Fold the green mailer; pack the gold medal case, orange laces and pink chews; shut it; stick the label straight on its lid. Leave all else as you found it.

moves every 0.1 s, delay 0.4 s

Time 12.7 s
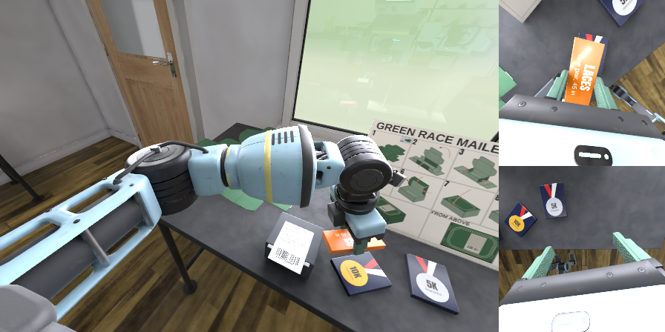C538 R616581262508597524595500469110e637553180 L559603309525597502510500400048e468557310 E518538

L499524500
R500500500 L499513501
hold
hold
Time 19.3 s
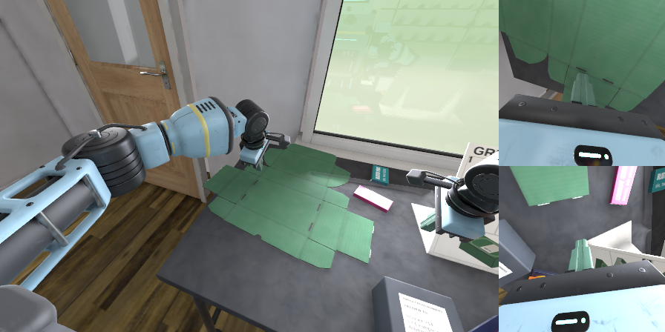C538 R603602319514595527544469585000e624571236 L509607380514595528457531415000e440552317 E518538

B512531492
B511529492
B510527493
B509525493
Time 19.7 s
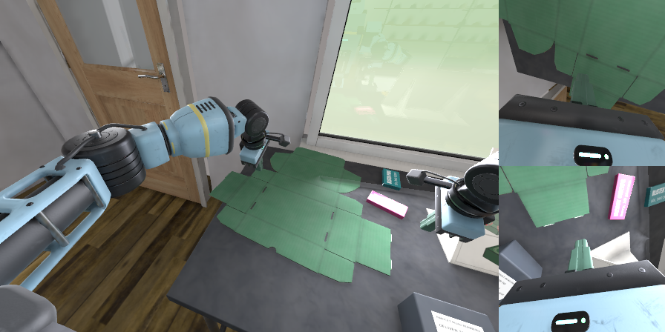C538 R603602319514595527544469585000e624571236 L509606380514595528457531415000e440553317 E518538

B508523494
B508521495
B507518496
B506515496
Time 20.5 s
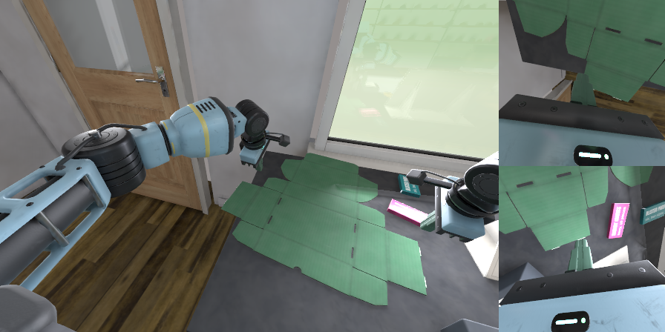C538 R603602319514595527544469585000e624571236 L509606380514595528457531415000e440552317 E518538

hold
hold
hold
R500500500
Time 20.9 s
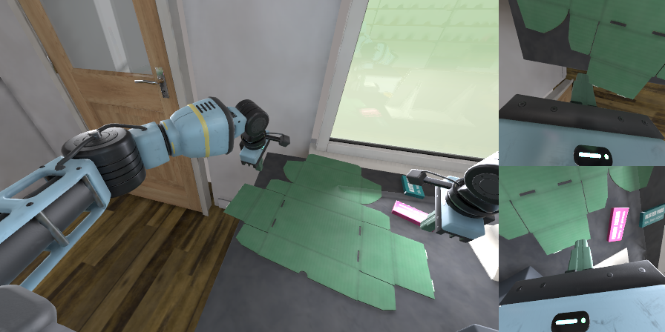C538 R603602319514595527544469585000e624571236 L509606380514595528457531415000e440552317 E518538

hold
hold
hold
E496502
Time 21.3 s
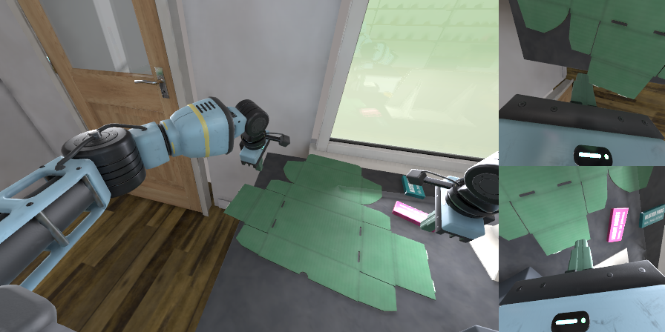C538 R603602319514595527544469585000e624571236 L508606380514595528457531415000e440553317 E518538

E478510
E452521
E432530
E433529
E455520
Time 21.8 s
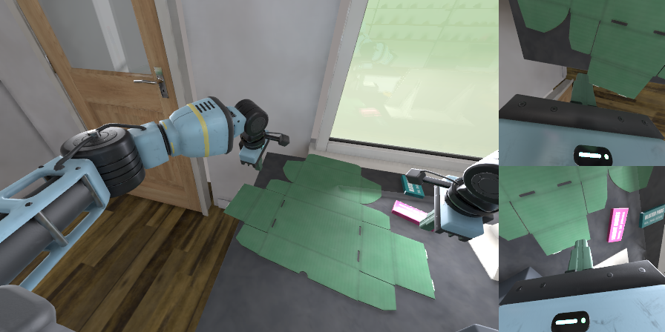C538 R602602319514595527544469585000e624571236 L508606380513595528458531415000e440552317 E518538

hold
hold
hold
hold
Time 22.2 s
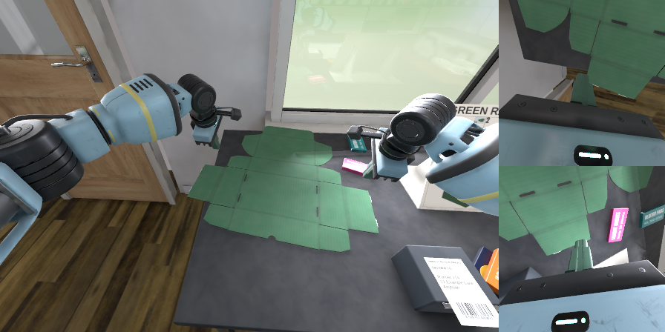C545 R575599344506595530520469593000e617569269 L468604378506595530481531407000e419550300 E503545

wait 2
R503514518 L501512510
R507528536500499500500 L502525519
R508537544 L503533521
R508536542 L502531518
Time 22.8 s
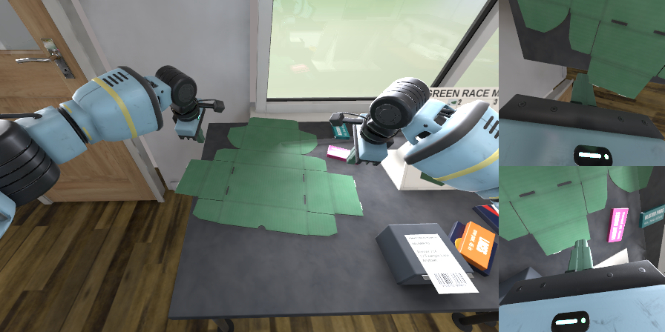C546 R570599347505595530516469594000e615568275 L461603376504595530485531406000e415549296 E500546

R505536529501499499500 L501529510
R503538516 L500528503
R502536505 L499528499
R500529499 L500526498
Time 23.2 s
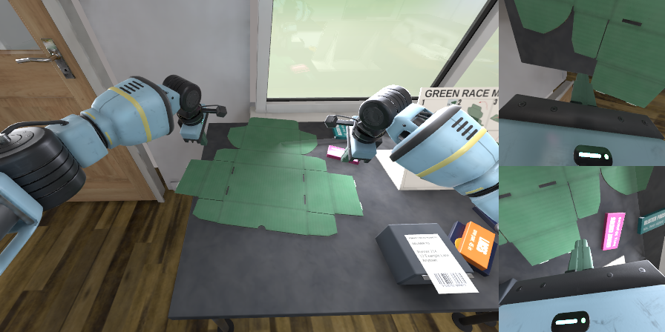C546 R572608360504595530515470594000e609570279 L462612383504595530485531406000e425554297 E500546

R494517493 L504516492
R489505489 L507504487
R490505490 L505503489
L503503494
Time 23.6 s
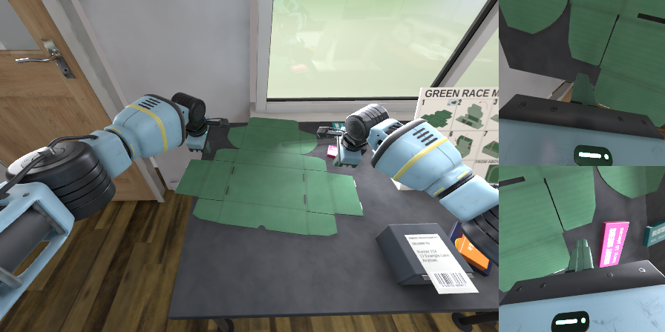C546 R573623368505595530514469594000e602575281 L462623385505595531485531406000e432560297 E500546

hold
R497505497
R496505495 L501503496
R491505487498498501500 L496503486499499499500e479498498
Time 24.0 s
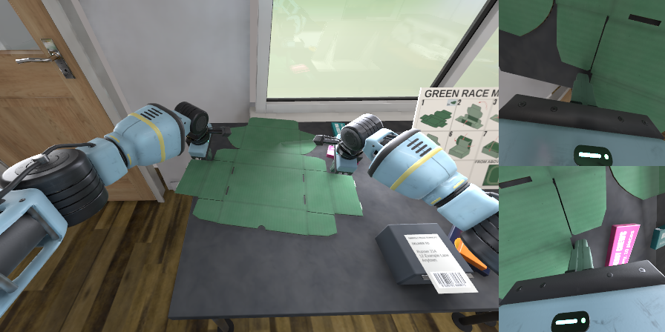C546 R571626366505595532514468594000e603578280 L464627382504595532485532406000e428562297 E500546

R486505479498497501500 L491502475499497499500e463497494
R483505474498496501500 L487502469499497500500e460498492
R483504473498496500500 L487502469498497500500e465498490
R485504473498497500500 L488501470499497500500
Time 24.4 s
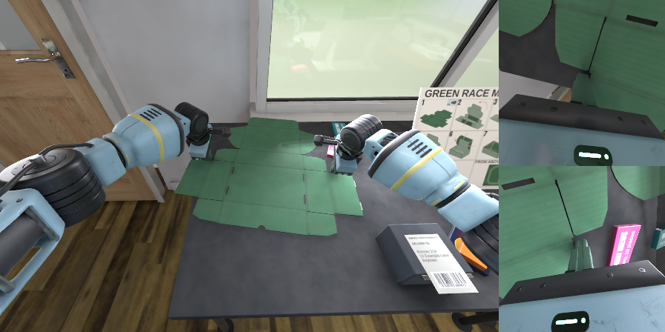C546 R571626365505595532514467593000e603578279 L464627382504595532485532406000e427562296 E500546

R485504474498497501500 L488501471499497500500
R486504472498496501500 L488501470499497500500
R488503472498496500500e509502492 L489501470499497500500
R490503472498497500500e510501492 L490500470
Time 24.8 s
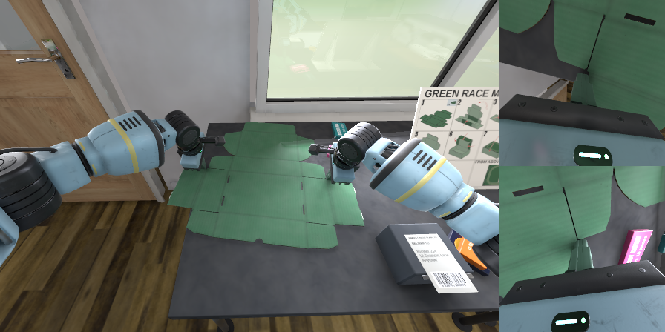C546 R565627357504594533510467594000e607580276 L460627370504595532489532406000e411561293 E500546

R491503471 L491500469499498500500
R493503471498498500500 L493500470500498500500
R494503471 L494499470500498500500e482496489
R495503471499498500500 L495499469e483494489
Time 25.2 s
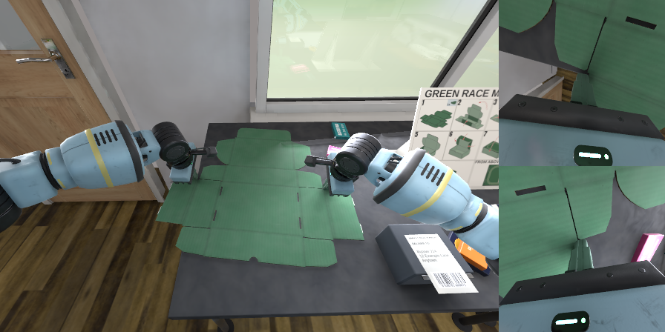C546 R559627345502595532505468595000e611581272 L454628356502595532494532405000e399561288 E500546

R495503471499498500500 L495499469500499500500
R496503471498498500500 L496500469499498500500
R496503471498498500500 L496501469
R495503471499498500500 L496501469500498500500
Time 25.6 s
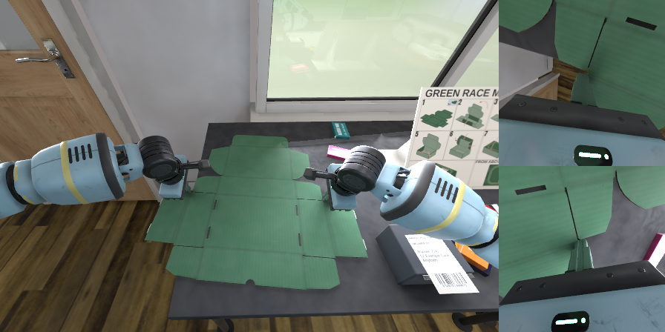C546 R557626333501595532503468595000e615582268 L451627342501595531497532405000e389560282 E500546

R496503473 L495500470
R497503481 L495500469500499501500
R499503491498499500500 L496500471499499501500
L498501482499499500500
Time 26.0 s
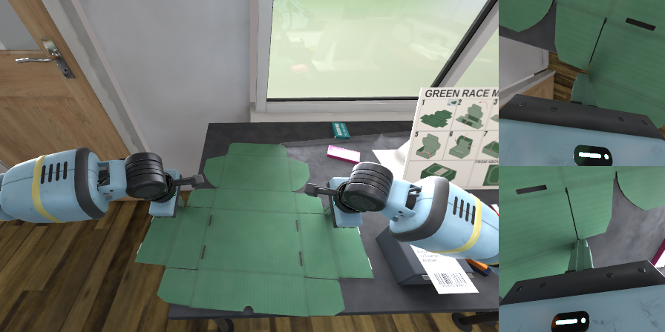C546 R555627322500595532501468595000e619583263 L449628329501595531498531405000e383559277 E500546

hold
hold
hold
R502482502 L498480503
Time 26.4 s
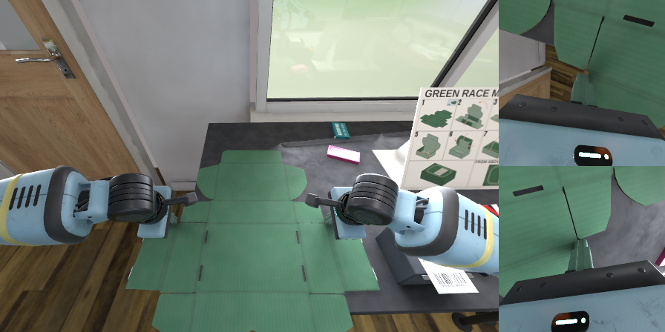C546 R554627316499595532500468595000e620583261 L447627316500595531500531405000e377560272 E500546

R503465505 L497462506e496479501
R503470506 L497470506
R501489502 L499490502
hold
hold
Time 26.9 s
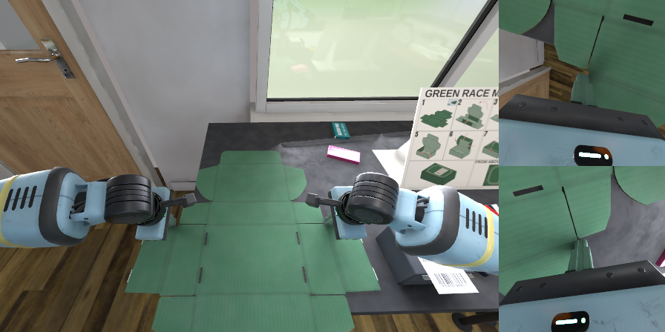C546 R554624316499595531499469595000e621582261 L447625316500595531501531405000e376559271 E500546

B496500500
B484499500
B468499500
B454498501
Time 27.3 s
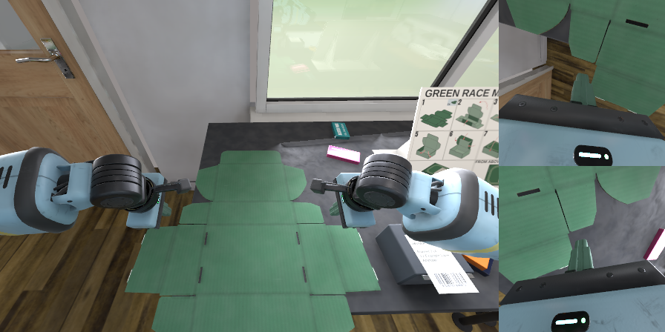C546 R555617318500595531499469595000e621579263 L446617317500595531501531405000e376554272 E500546

B447498501
B447498501
B454499500
B465499500
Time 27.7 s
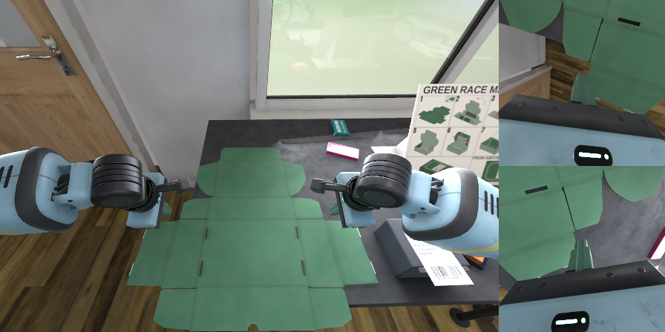C547 R555617317500595530499470595000e621579262 L446617317500595530501530405000e376554270 E500546

B482499500
hold
L500502504
hold
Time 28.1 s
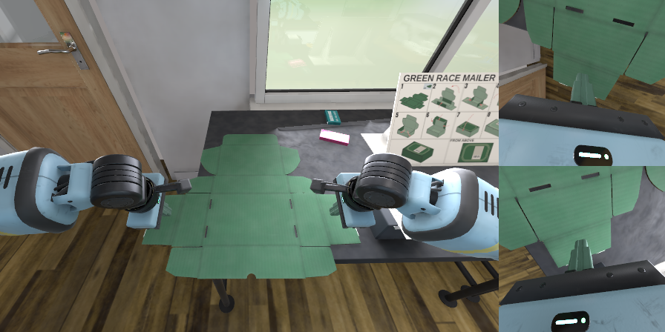C546 R555617318500595531499469595000e621579264 L446617318500595531501531405000e376555272 E500546

hold
hold
hold
hold
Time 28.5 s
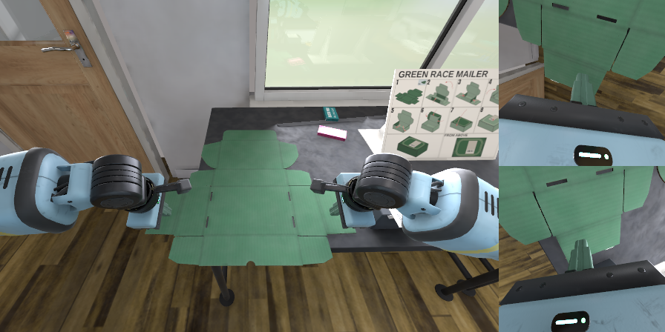C546 R555617318500595531499469595000e621579263 L446617317500595531501531405000e376554271 E500546

R477501511495499508500 L511497492503500500521
R455501521491498516522 L523493483506500500540
R445502526489497519500 L529491479507500500540
R445502526488497519533 L529492480507500500540
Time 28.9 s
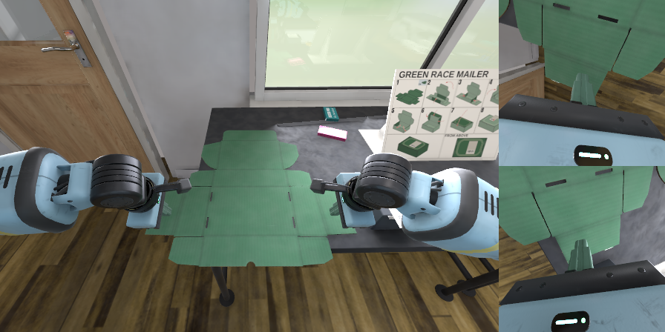C546 R555617318500595531499469595000e621579263 L446617318500595531501531405000e376555272 E500546

R445502525488498520500 L531493477508501500537
R446503524489498520513 L535495474508501500528
R454507521492498517500 L541500470509500500500e544514528
R463513517494498513500 L547506466510500500500e558521530
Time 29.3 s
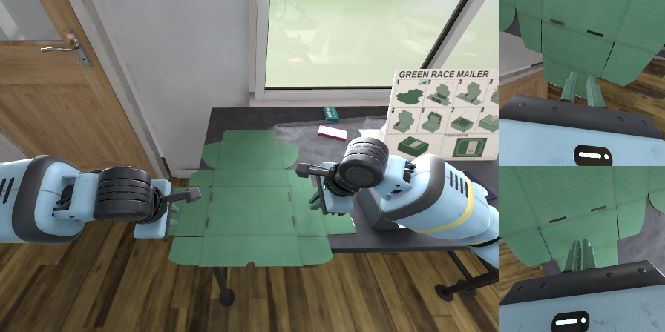C546 R540617325482596520501480598013e611583271 L454614312500593537501537407027e379556275 E500546

R477520509496499507500 L546513466509500500500e565528525
R488523503 L541520471508500500500e563523518
R496516500 L526529485507500500500e544513510
L512533499506500500500e521509503
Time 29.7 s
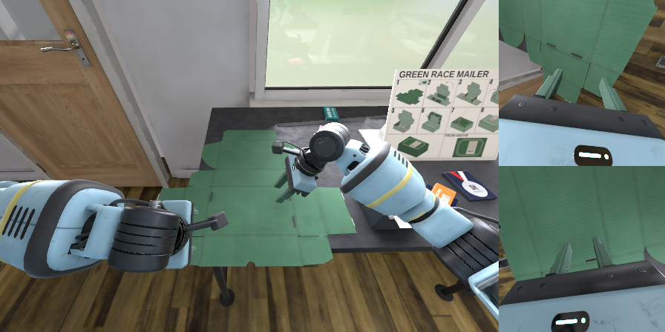C546 R518619335456590503501497600040e594587279 L469613301500587549500549413070e393560285 E500546

L502523516
L499506527
L499486522
L499473512
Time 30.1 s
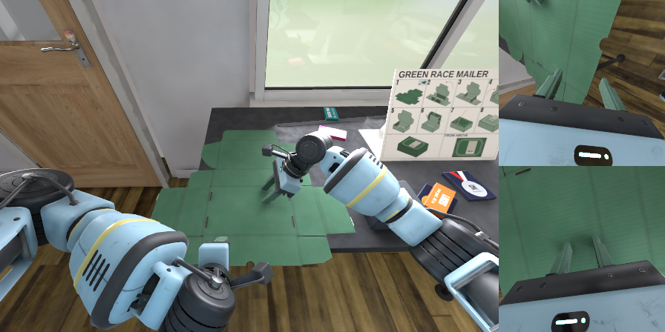C546 R511625338450586500500500600040e587590280 L485621290500580560500560420070e417569293 E500546

L500467511498500500500
L500469516495500500500e492476503
L500476524487500499500e485473501
L500485530478500499500e483478498
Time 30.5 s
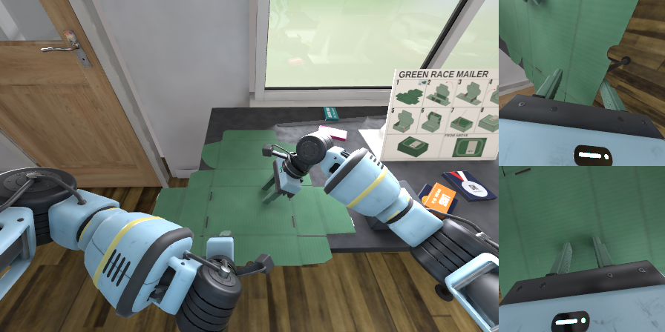C546 R511625338450586500500500600040e588590280 L486624297500579561500561421070e416568293 E500546

L501492533473500499500e489488498
L501498533472500499500e497501499
L500507533474500499500
L500514534477500499500
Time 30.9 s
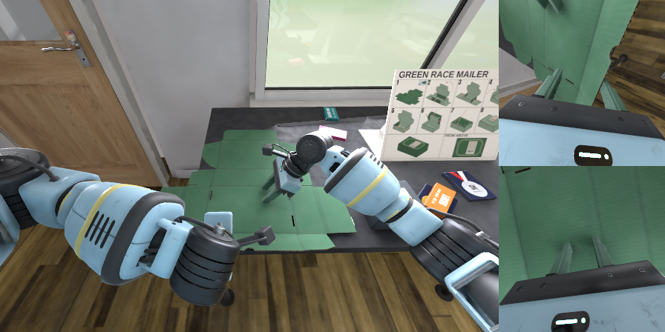C546 R511625338450586500500500600039e588590280 L485613303499585553499553415071e412558294 E500546

L500520533484500499500
L499523529492500499500
L499528523
L499530516
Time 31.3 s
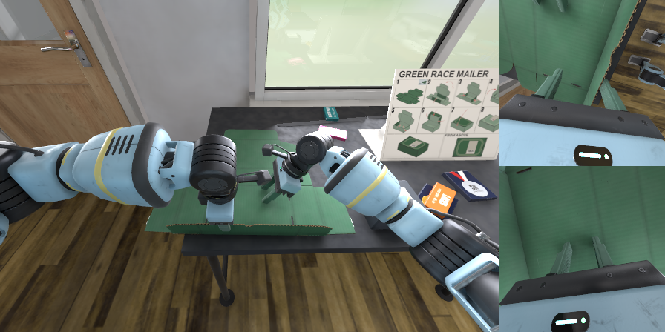C546 R511625338450586501501499600040e588590280 L486611314499598520499520402071e410557294 E500546

L499525510
R502502499499500499489 L499520505502499501488
R508481497498503499500 L499507492
R516458494496507498483 L499494476504499501473
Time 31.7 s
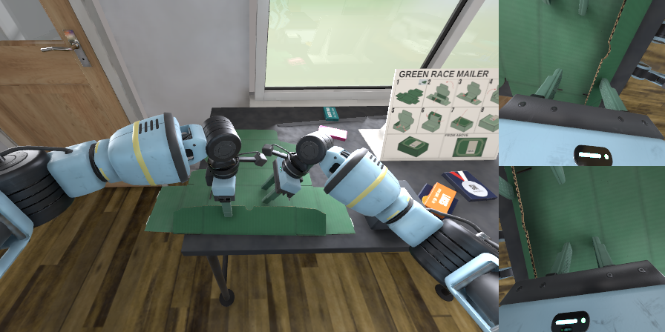C546 R511625338450586501501499600040e588590280 L486618327500600499499499400071e416561295 E500546

R524453486493515495500 L499489462e482494496
R528462475489523493484 L499488457503500500460e483494496
R530472472487527492500 L500498460502500500467e488501496
R530476471487527492500e524488493 L500505466501500500460e492505496
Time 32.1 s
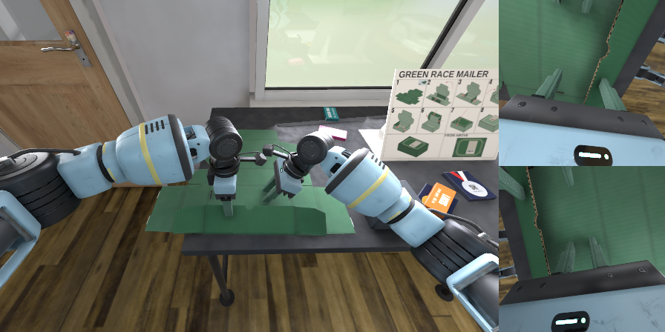C546 R512622337450587500502501600028e589589280 L486620327500600496499496400070e417562295 E500546

R528482467488527492500 L500506479
R525487461489528492500e526489488
R522495454489529492500e528488486
R520501450490529492500e527490484
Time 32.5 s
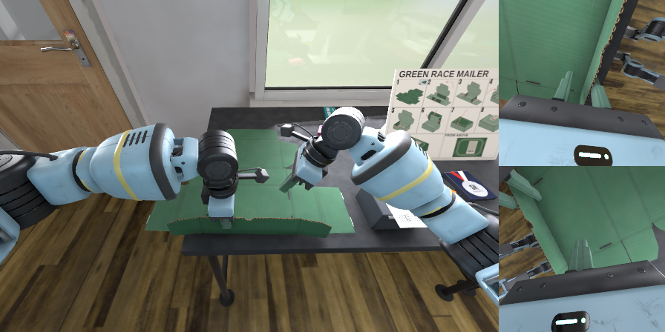C546 R523605328459591502532513594000e599584279 L486617311500600500500500400026e411561293 E500546

R516510452491529492500e524492484
R513520458491529494500e520497483
R506538473492529496500
R500551486493527498500
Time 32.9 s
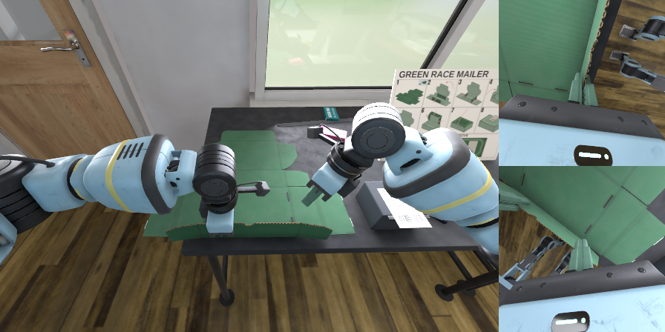C546 R534600311470595502569520570000e610579274 L486618306500600501500501400003e410562293 E500546

R498537495496517500500
R500514499
hold
hold
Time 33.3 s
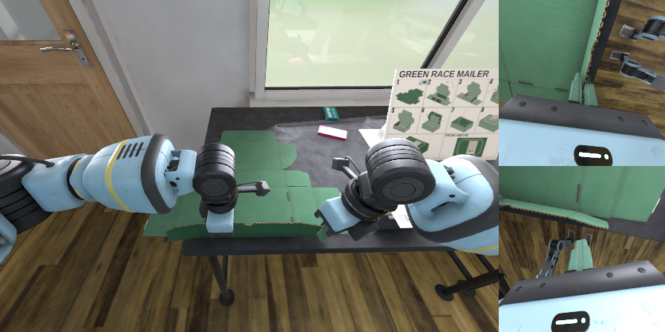C546 R539609295479598501593520532000e618579266 L486618306500600501500501400003e410562293 E500546

R504502510497509500500
R508504522496516500500
R509504531497513500500
R506501535
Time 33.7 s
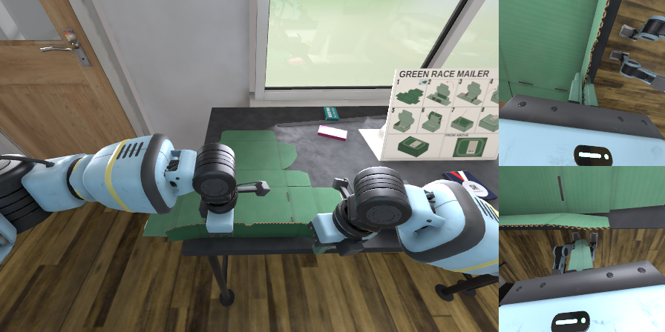C546 R539618293479598501596521517000e618584263 L486618306500600501500501400003e410562293 E500546

R497500536
R486500534
R475500526
R468500517
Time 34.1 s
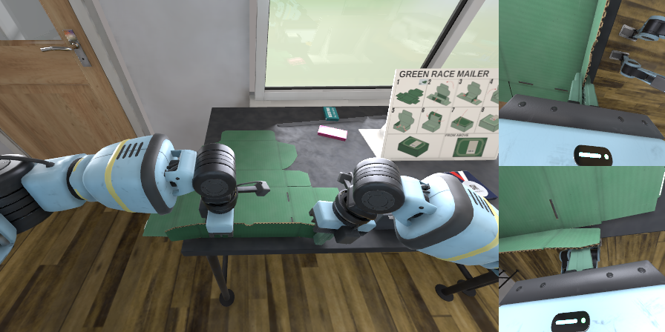C546 R541619299479598500598521502000e617584264 L486618306500600501500501400003e410562293 E500546

R464500506
R463500494
R468500481e482504507
R475499474
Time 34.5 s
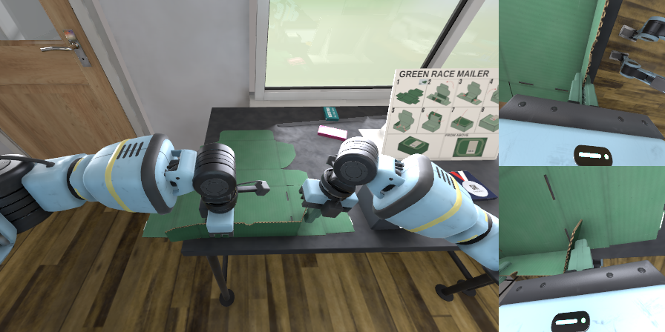C546 R536620315479598499598521500000e609584272 L486618306500600501501501400003e410562293 E500546

R487500482
R495497494
R500478509499499503500
R505457522499499507500
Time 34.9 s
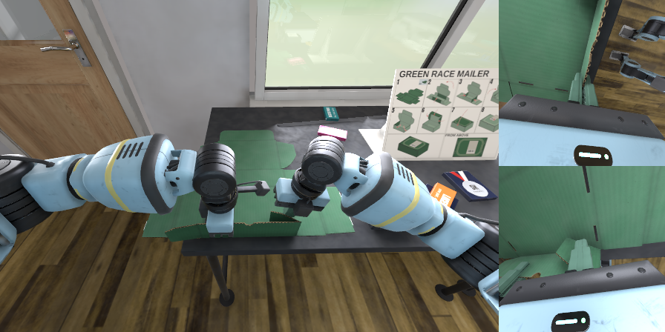C546 R521620313479598500598521500000e598586277 L486618306500600501500501400003e410562292 E500546

R514451532500500511500
R521458536500500514526
R529471541500500516500
R535484546500500517540 L500501500
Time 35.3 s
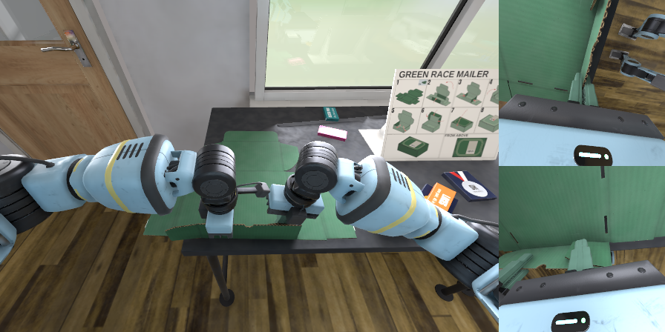C546 R518616310478597500597522500000e597586279 L486618305500600500499500400003e410562293 E500546

R538492548500500518530 L499500500500499497500
R538494548500501518536 L498498500500499494500
R537498546500501518500 L497497500499500492500
R535505543500500519510 L497497500499500492500
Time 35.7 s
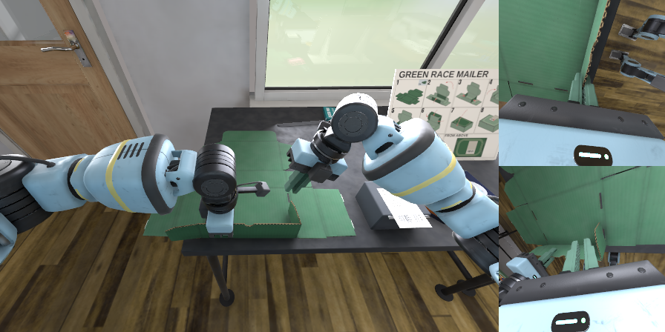C546 R526598325460591500591540501017e602579279 L486619305500600500499500400003e410562293 E500546

R530523531500500519500 L497497501500500492500
R523542518500501517500 L498497501500500492500
R508548508500501513500 L498498500
R492541503501500508500
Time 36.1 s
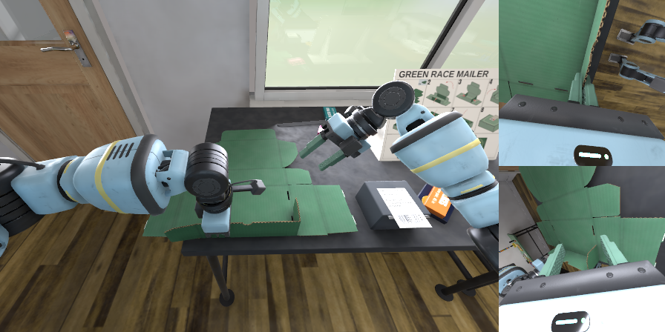C546 R543595346437577500577563500068e605578278 L485617305506600500500500400003e406562291 E500546

R482526501501500504500 L500500500
R478512500
R477504500
R478503499
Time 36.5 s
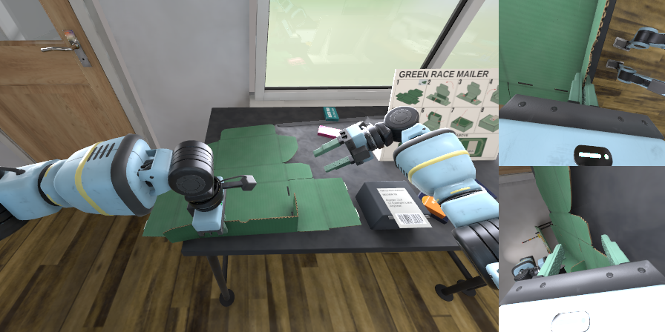C546 R552609355419559500559581500070e600582279 L484616305514599500499500400003e401563289 E500546

R486501500 L502503500500500503500
L504506500500500507500
L505506500499500509500
L504506500499500509523
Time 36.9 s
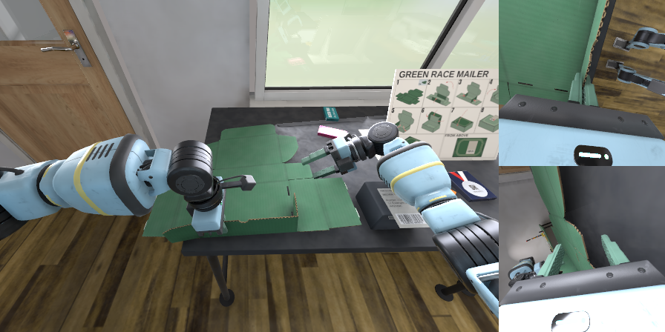C546 R544616356417556500556583501070e595587279 L484616305514599500499500400003e401563289 E500546

R500500500 L502504499500500506500
hold
L500500500
L500500501500500499521
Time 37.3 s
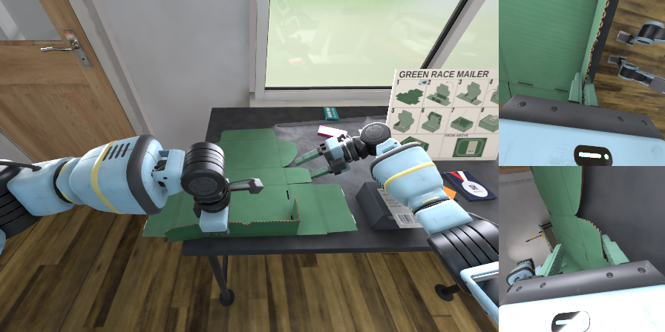C546 R540616356417556500556583500070e594587279 L485618305505600500500500400003e407562291 E500546

L501502504499500497500
L501505507498500495529
L501506508498500493500
L501505508499499492529
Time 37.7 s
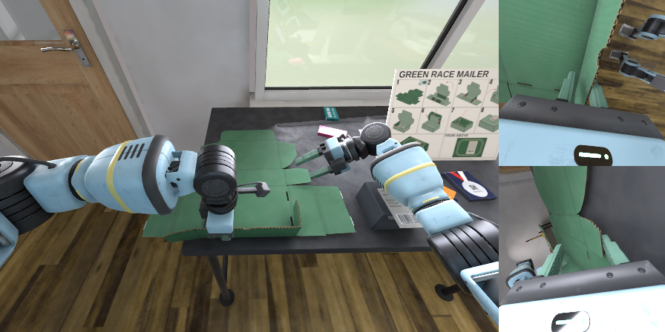C546 R540616356417556500556583500071e594587279 L486619305500600500500500400026e410562292 E500546

L501505508499499493500
L501506509498500493528
L502506509498500493500
L501506509499499493500
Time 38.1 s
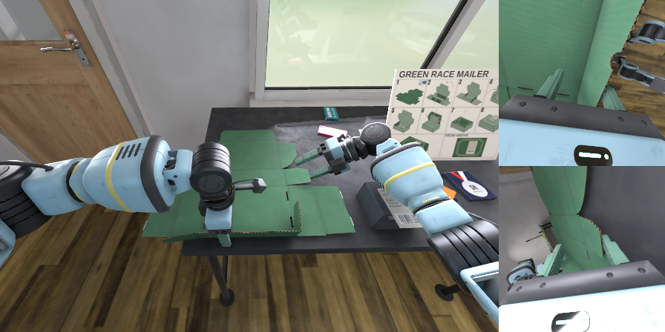C546 R540616356417556500556583500070e594587279 L486620307505600498500498400067e408564291 E500546

L500512505
L500518502
L501514500
L500508499
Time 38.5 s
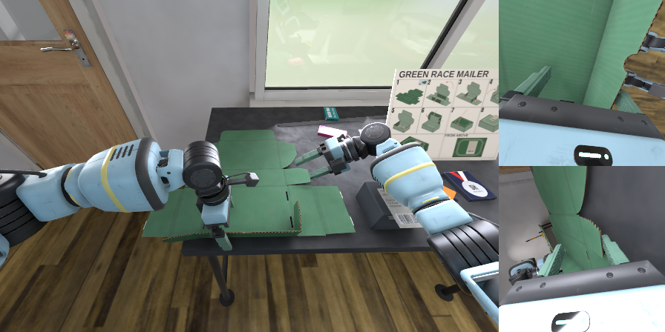C546 R540616356417556500556583500070e594587279 L487623311517598495500495400110e405567289 E500546

L500507499498501500500
hold
hold
hold
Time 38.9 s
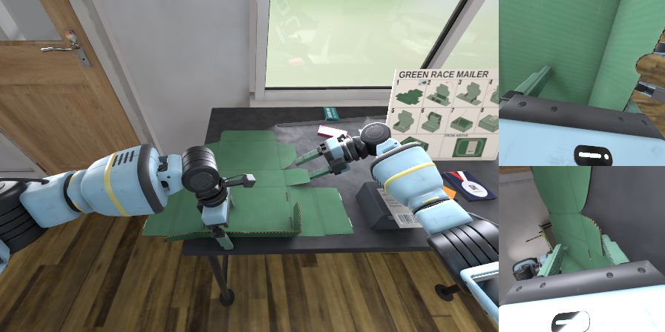C546 R540616356417556500556583501071e594588279 L487627313521598497501496400109e404570288 E500546

hold
hold
R499500502
hold
R500501502
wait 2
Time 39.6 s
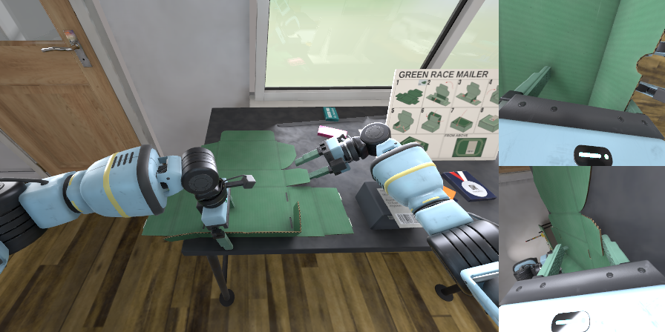C546 R540616356417556500556583500071e594588279 L487627313521598497500497400109e403570288 E500546

hold
R492494503502500491500e504492504 L500506499497500500497
R483487506504500483500 L500506500497500500493
R478485505505501480500 L500507501
R479489501505501479494 L500507500497501500497
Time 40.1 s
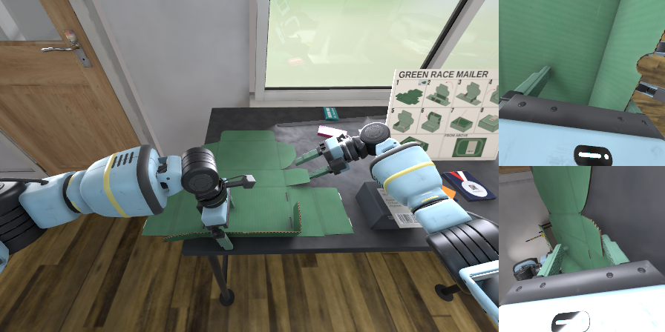C546 R540616356417556500556583500071e593587280 L487627313521598497500497400109e404570288 E500546

R480493500506501479500 L500507501
R480497501505502479490 L500506500497501500496
R480500501505502479500 L500507501
R480503501505502480489 L500507500497500500496
